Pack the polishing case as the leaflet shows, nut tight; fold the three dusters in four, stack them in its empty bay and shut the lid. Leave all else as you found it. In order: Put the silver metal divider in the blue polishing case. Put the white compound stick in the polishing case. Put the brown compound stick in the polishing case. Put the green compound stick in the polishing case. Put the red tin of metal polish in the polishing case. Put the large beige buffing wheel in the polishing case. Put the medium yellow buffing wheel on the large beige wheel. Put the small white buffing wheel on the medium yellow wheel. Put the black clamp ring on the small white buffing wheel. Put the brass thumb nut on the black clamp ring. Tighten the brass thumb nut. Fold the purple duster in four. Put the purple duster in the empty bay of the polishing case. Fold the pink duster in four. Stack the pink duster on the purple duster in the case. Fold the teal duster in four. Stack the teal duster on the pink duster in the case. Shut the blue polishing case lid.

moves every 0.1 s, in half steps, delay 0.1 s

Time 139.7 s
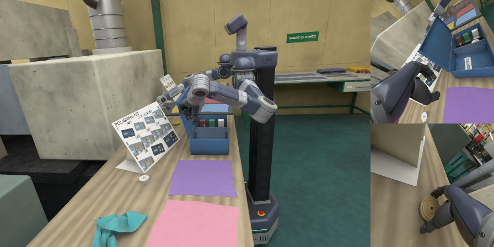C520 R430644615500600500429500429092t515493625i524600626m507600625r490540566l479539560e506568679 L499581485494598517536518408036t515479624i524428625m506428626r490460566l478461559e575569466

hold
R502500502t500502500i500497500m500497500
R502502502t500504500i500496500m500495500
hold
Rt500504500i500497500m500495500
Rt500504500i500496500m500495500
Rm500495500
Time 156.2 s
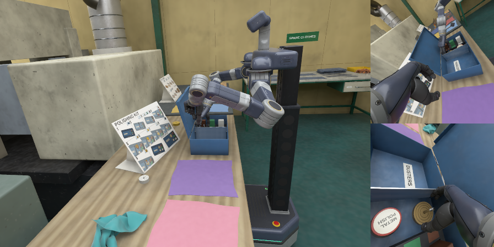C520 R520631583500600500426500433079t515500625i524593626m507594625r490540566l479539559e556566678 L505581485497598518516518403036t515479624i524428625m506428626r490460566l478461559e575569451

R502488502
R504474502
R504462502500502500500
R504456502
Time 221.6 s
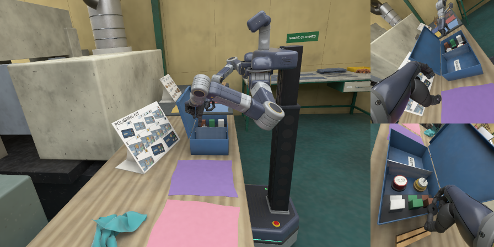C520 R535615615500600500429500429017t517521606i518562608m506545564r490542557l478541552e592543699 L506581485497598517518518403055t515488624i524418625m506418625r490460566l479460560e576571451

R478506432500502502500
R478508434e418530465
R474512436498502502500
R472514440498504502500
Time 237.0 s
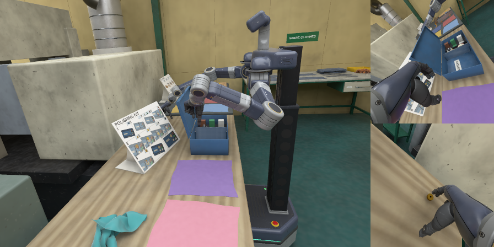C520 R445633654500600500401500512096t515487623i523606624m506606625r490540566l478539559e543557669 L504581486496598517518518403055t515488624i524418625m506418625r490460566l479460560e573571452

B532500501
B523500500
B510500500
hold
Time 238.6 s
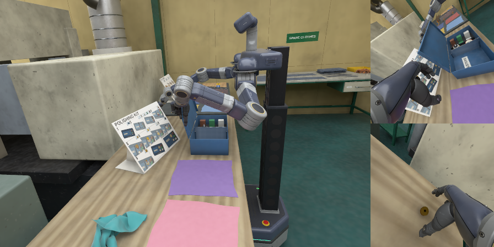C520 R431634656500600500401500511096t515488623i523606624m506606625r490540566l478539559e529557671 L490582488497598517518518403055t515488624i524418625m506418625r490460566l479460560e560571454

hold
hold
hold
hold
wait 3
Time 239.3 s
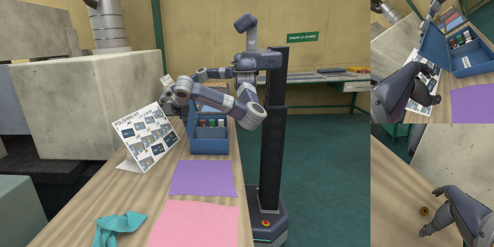C520 R431634656500600500401500511096t515488623i523606624m506606625r490540566l478539559e529557671 L490581488497598517518518403055t515488624i524418625m506418625r490460566l479460560e560571454

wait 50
R502500500t500514502i500490501m500491500
R502502500t500517502i500486501m500488500
R502504502500498500500t500516501i500487500m500488500
R502506502t500511500i500489500m500488500
R504508502500498502500t500511500i500488500m500488500
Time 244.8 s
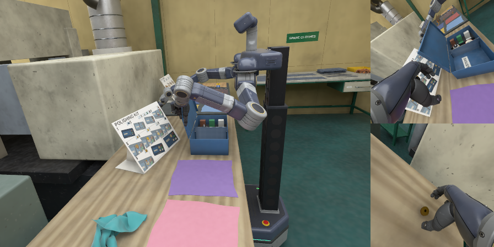C520 R431635656501600500401501511073t515504625i523591625m506594625r490540566l478539559e529557671 L490581488497598517518518403055t515488624i524418625m506418625r490460566l479460560e560571454

R502508502t500507500i500489500m500488500
R502510502500498502500t500505500i500496500m500495500
R502510500500496502500t500503500i500498500m500495500
R502510502i500498500m500499500
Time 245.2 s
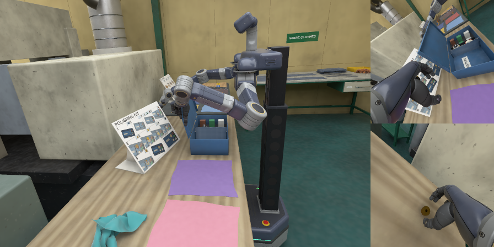C520 R431638656499600500400499509054t515513625i523580625m506582625r490540566l478539559e529559670 L490581488497598517518518403055t515488624i524418625m506418625r490460566l479460560e560571454

R502512502500498500500t500501500i500499500m500497500
R502512500500498500500t500503500i500498500
R502510502t500500499i501500500m500499500
R502510500
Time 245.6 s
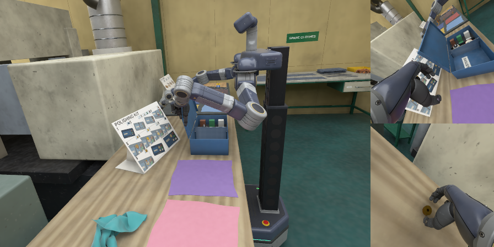C520 R430640656499600500400499507049t515515625i523579625m506579625r490540566l478539559e529562670 L490581488497598517518518403055t515488624i524418625m506418625r490460566l479460560e560571454

R504510500t500499500i500501500
R504510500
R502508502
R502508500
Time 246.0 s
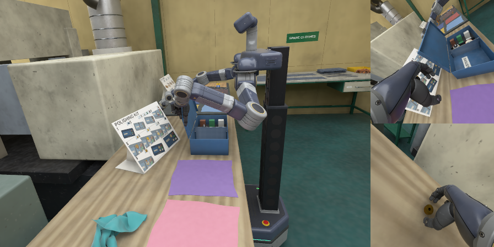C520 R430643656499600500400499507050t515514624i524579625m506579625r490540566l478539559e529563669 L490581488497598517518518403055t515488624i524418625m506418625r490460566l479460560e560571454

R502506500
R504504500
R504502500
R504502502
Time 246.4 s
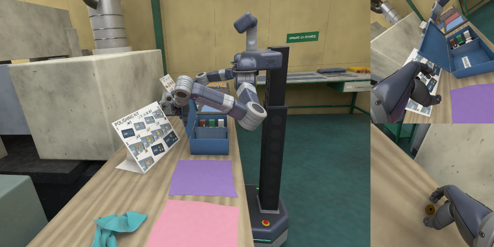C520 R430644656499600500400499507050t515515624i524579625m506579625r490540566l478539559e529565668 L490582488497598517518518403055t515488624i524418625m506418625r490460566l479460560e560571454

hold
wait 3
Rt500505500i500495500m500495500
hold
Rt500505500i500495500m500495500
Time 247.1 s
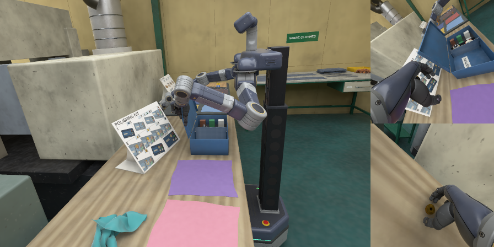C520 R430645656499600500400499507049t515515625i524579625m506579625r490540566l478539559e529565668 L490581488497598517518518403055t515488624i524418625m506418625r490460566l479460560e560571454

Rt500504500i500495500m500495500
Rt500504500i500495500m500495500
Rt500504500i500495500m500495500
Rt500505500i500495500m500495500
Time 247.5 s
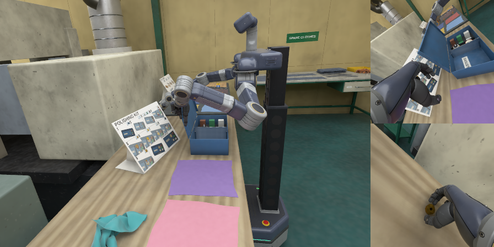C520 R430645656499600500400499507036t515521625i524572626m506572625r490540566l478539559e529565668 L490581488497598517518518403055t515488624i524418625m506418625r490460566l479460560e560571454

Rt500505500i500495500m500495500
Rt500505500i500495500m500495500
Rt500505500i500494500m500495500
Rt499501500i500494500m500495500
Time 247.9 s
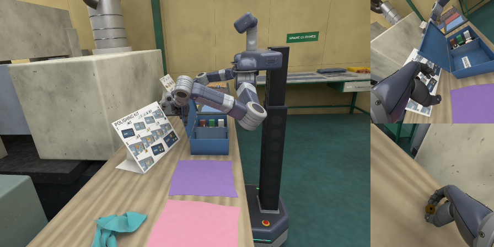C520 R430645656499600500400499507026t516525625i524566626m506566625r490540566l478539559e529565668 L490581488497598517518518403055t515488624i524418625m506418625r490460566l479460560e560571454

Rt500506498i500498499m500498499
Rt501512497i499496498m500497498r500500498l501500498
Rt502518495i499495497m500496497r500500497
Rt501516496m500494498l501501497
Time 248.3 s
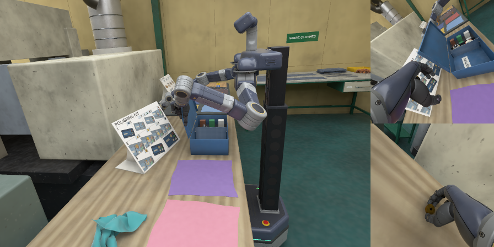C520 R430645656499600500400499507023t515526624i524564626m506564625r490540566l478539559e529565668 L490582488497598517518518403055t515488624i524418625m506418625r490460566l479460560e560571454

Ri499492498m500493498r500500497
Rr500500497l500500498
Rl500500498
Rm499493497r500500497l500500498
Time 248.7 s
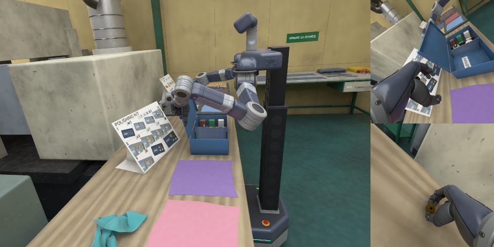C520 R430645656499600500400499507022t515528624i524565625m507564625r491540562l479540556e529565668 L490581488497598517518518403055t515488624i524418625m506418625r490460566l479460560e560571454

hold
Rt502514496r500500497l500501498
hold
hold
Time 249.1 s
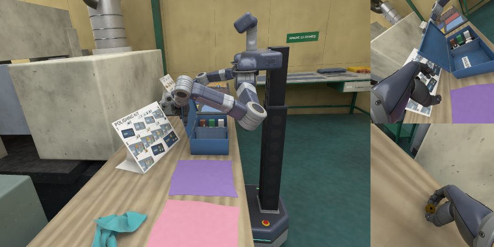C520 R430645656499600500400499507022t515528624i524565625m506564625r491540559l479540554e529565668 L490581488497598517518518403055t515488624i524418625m506418625r490460566l479460560e560571454

Rr499501499l500501498
R502496500
R504492500
R504486500r500502499
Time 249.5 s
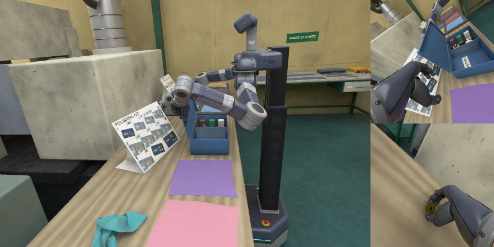C520 R430645656499600500400499507022t516528624i524565625m506564625r490540557l478542551e529565668 L490581488497598517518518403055t515488624i524418625m506418625r490460566l479460560e560571454

R504482502500498500500
R502480500
R502480500
R502482500
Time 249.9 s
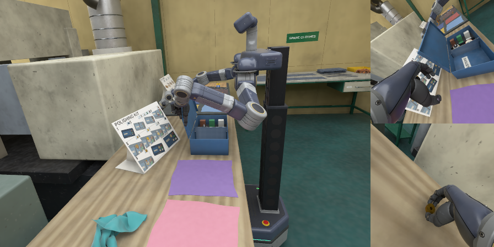C520 R430642656499600500400499506022t516528624i524565625m506564625r490542556l478542551e529563669 L490581488497598517518518403055t515488624i524418625m506418625r490460566l479460560e560571454

R504484500500500502500
R504488500
hold
hold
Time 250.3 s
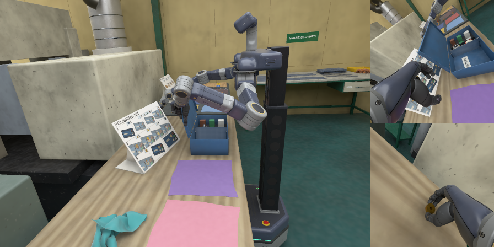C520 R430639656499600500400499506022t516528624i524565625m506564625r490542556l478542551e530561671 L490581488497598517518518403055t515488624i524418625m506418625r490460566l479460560e560571454

hold
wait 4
R510490503e498488504
R518482503500498498500
R528474502500496498500
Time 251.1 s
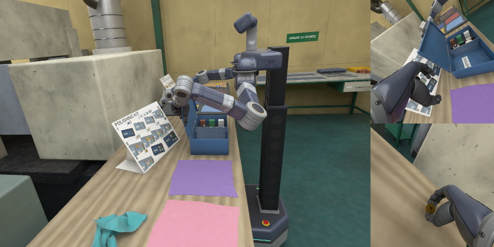C520 R431638656499600500400499506022t516528624i524565625m506564625r490542556l478542551e530560671 L490582488497598517518518403055t515488624i524418625m506418625r490460566l479460560e560571454

R536472502500494498500
R544470505500492500500
R552472505500488500500
R562476504500484498500e541472543
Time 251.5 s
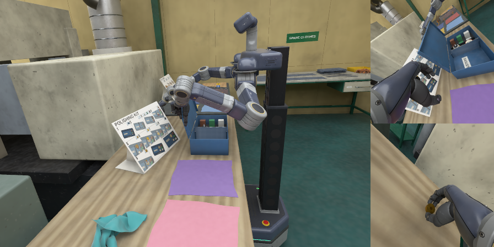C520 R438632657500600501400500502022t516528624i524565625m506564625r490542556l478542551e535554679 L490581488497598517518518403055t515488624i524418625m506418625r490460566l479460560e560571454

R568478504500480498500e547474545
R572482507498478500500i498491498r500501499e555486548
R574484507498478500500e559492544 Le496498500
R572480505500478500500
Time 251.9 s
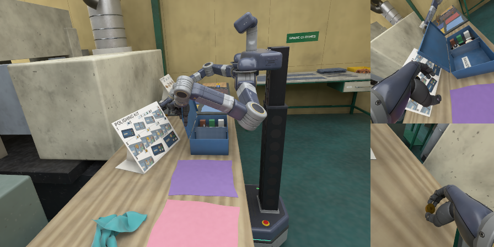C520 R452628658500600501401500488022t516528624i524565626m506564625r490542556l478542551e546549689 L490582488497598517518518403055t515488624i524418625m506418625r490460566l479460560e560571454

R572482503500478498500
R570482502498476498500
R568484500498476500500e556504526
R568484498500474500500e557500522
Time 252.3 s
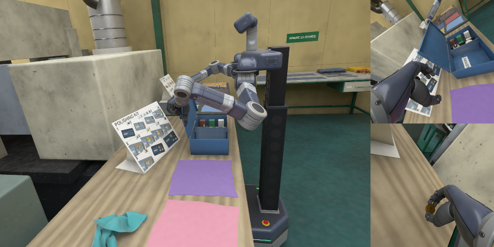C520 R467624659500600501404500471022t516528624i523565626m506564625r490543556l478542551e560547697 L490581488497598517518518403055t515488624i524418625m506418625r490460566l479460560e560571454

R566484496500472498500e553508517
R567484494498472498500e553512515
R565484494498472500500
R565486494500472500500
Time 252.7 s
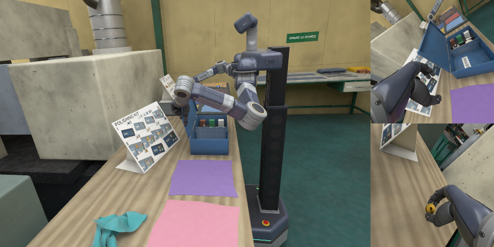C520 R482621658500600500412500452022t516528624i523565626m506564625r490543556l478542551e573548701 L490581488497598517518518403055t515488624i524418625m506418625r490460566l479460560e560571454

R567486494500472498500
R565484492500474498500e546506505 Le498502500
R565486490500474498500e546504505
R563486488500472500500e544504503
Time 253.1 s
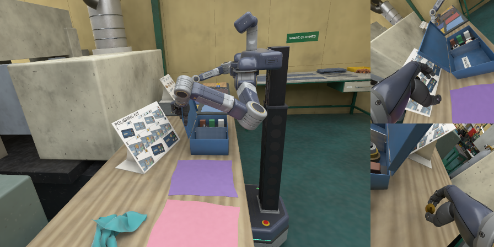C520 R496617656500600501424500435022t516528624i523565626m506564625r490543556l478542551e584550703 L490581488497598517518518403055t515488624i524418625m506418625r490460566l479460560e560571454

R563488484498472500500e540506501
R563490482498472498500
R563490480500472498500t500514497i499491497m501494498
R562490478500472498500
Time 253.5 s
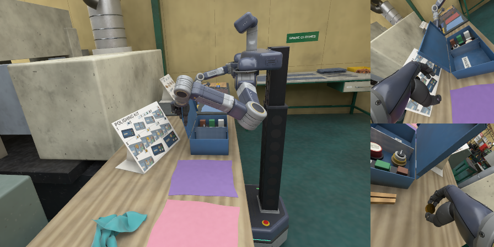C520 R509615653500600500439500421022t516528624i523565626m506564625r490543556l478542551e594552703 L490581488497598517518518403055t515488624i524418625m506418625r490460566l479460560e560571454

R560490476500472498500e524500498
R556492474500474500500e520494497
R552492467500478500500e516498497
R545494459500480498500t503515496e504498500
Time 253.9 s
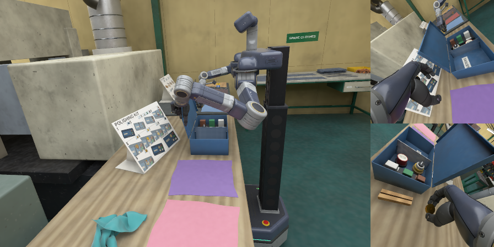C520 R522613648500600501457500410022t514527625i524563625m507564625r490543556l478542551e600552703 L490581488497598517518518403055t515488624i524418625m506418625r490460566l479460560e560570454

R535494450500484500500e488494499
R524496441498486500500e474494502
R516496435498490500500
R512498431500492498500
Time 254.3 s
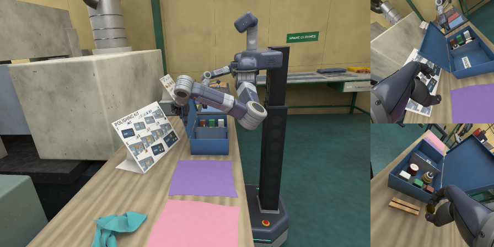C520 R529612637500600500469500405022t515527625i524564625m507564625r490543556l478542551e599551703 L490581488497598517518518403055t515488624i524418625m506418625r490460566l479460560e560571454

R511498429500492500500
R507502428498492500500e432492500
R500502430498492500500
R494504431500492500500
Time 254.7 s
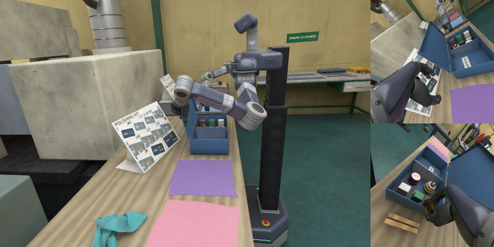C520 R531612621501600500475500403022t515527625i524564625m507564625r490543556l478542551e586549703 L490581488497598517518518403055t515488624i524418625m506418625r490460566l479460560e560571454

R488506431500494502500
R486506431500494502500e407500474
R484506431498492500500e408498468
R482508433498494500500
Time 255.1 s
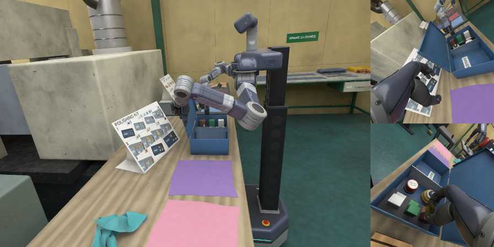C520 R529613606500600501481501402022t515527625i524564625m507564625r490543556l478542551e566549699 L490582488497598517518518403055t515488624i524418625m506418625r490460566l479460560e560571454

R480512435498496502500
R480514441498496502500
R481516447498496502500
R483516457t503515496
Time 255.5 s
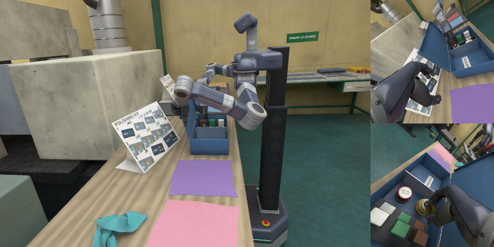C520 R524616592501600500485500401022t515527625i524564625m507564625r490543556l478542551e548551690 L490582488497598517518518403055t515488624i524418625m506418625r490460566l479460560e560571454

R486516469498498502500e468508474
R493518486
R500520496
R504514500
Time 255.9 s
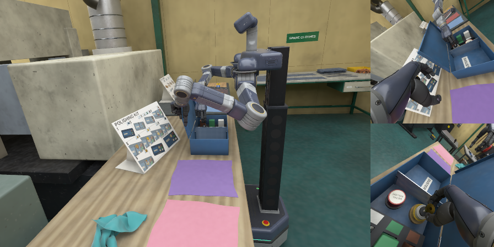C520 R521620584500600499487499401022t516527625i524564625m507564625r490543556l478542551e541553684 L490582488497598517518518403055t515488624i524418625m506418625r490460566l479460560e560571454

R504504502
hold
hold
hold
hold
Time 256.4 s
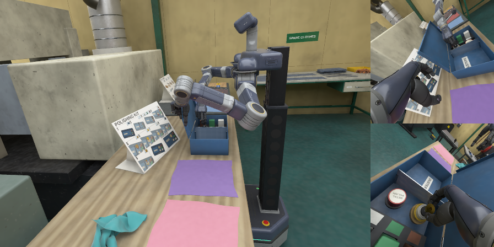C520 R521622584500600499487499401022t516527625i524564625m507563625r490543556l478542551e541554684 L490582488497598517518518403055t515488624i524418625m506418625r490460566l479460560e560571454

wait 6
R500500502
hold
hold
R502500500
hold
R502502500
hold
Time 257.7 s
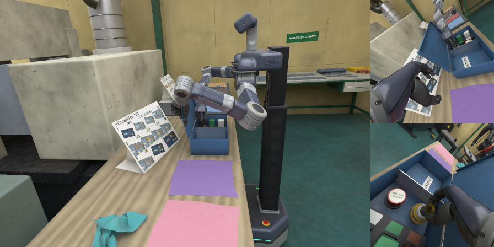C520 R520622584500600499487499401022t516527625i524564625m507563625r490543556l478542551e541555684 L490582488497598517518518403055t515488624i524418625m506418625r490460566l479460560e560571454

R502500502
R502500502
R502502502
hold
hold
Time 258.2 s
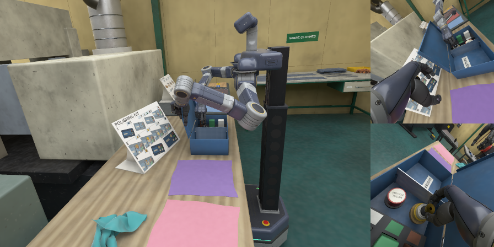C520 R520623584500600499487499401022t516527625i524564625m507563625r490543556l478542551e541555684 L490581488497598517518518403055t515488624i524418625m506418625r490460566l479460560e560571454

R502500500
hold
R502500502502500498500
R502500502
R502500500500500500500
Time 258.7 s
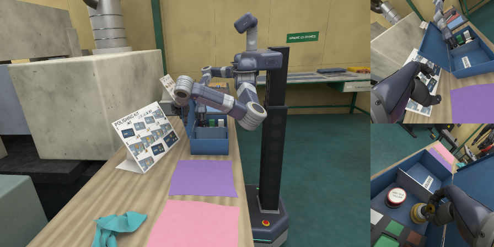C520 R520623584500600500487500401022t516527625i524564625m507563625r490543556l478542551e540555684 L490581488497598517518518403055t515488624i524418625m506418625r490460566l479460560e560571454

hold
hold
hold
hold
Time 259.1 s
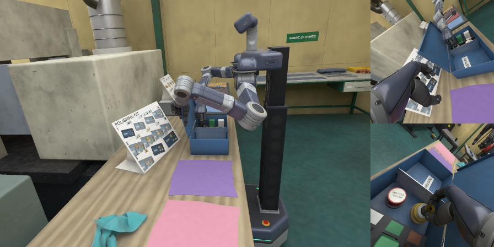C520 R520624584501600500487500401022t516527625i524564625m507563625r490543556l478542551e540555684 L490581488497598517518518403055t515488624i524418625m506418625r490460566l479460560e560571454

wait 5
R502500502i499492498m499495499
hold
R502502502
hold
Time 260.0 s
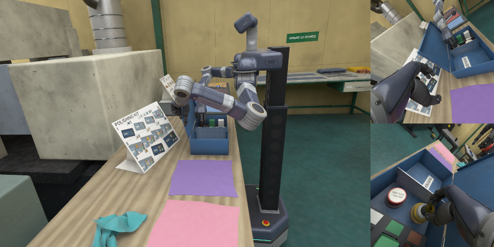C520 R520624584501600500487500401022t516527625i524564626m506564626r490543556l478542551e540555684 L490582488497598517518518403055t515488624i524418625m506418625r490460566l479460560e560571454

R502500502500502502500
R502500500
hold
R502500502
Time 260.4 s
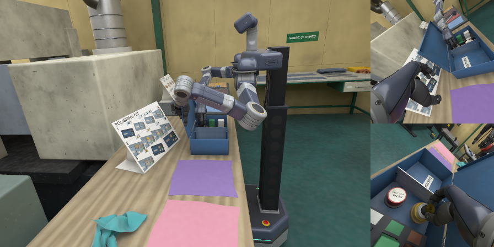C520 R520624584500600500486500401022t516527625i524564626m506564626r490543556l478542551e540555684 L490581488497598517518518403055t515488624i524418625m506418625r490460566l479460560e560571454

R502500502
hold
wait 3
Rt500514496m500495497
hold
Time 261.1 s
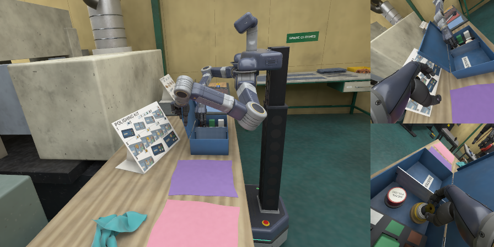C520 R520624584500600500486500401022t517527625i524565626m506564626r490543556l478542551e540555684 L490581488497598517518518403055t515488624i524418625m506418625r490460566l479460560e560571454

hold
hold
hold
R502500502
R502502502500498500500
